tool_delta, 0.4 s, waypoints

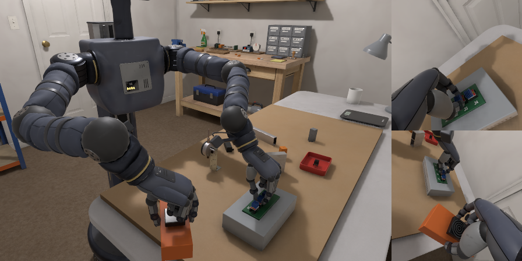R -41 379 403, 1 100 0, 99 -1 15, 34, tips 16 14 124, 16 80 125, 6 45 62, -10 43 56, -22 41 51. L 174 447 552, 2 100 -5, -74 4 67, 0, tips 16 -36 124, 16 -58 125, 7 -45 63, -10 -43 57, -22 -42 51. Base. Camera 1282, 0 41 91, 100 -1 0

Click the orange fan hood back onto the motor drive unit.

R498501501500500500485t502534491i504465490m500500500r500500500l500500500 L499500512499499500499t504463481i508536479m500500499r500500499l500500500
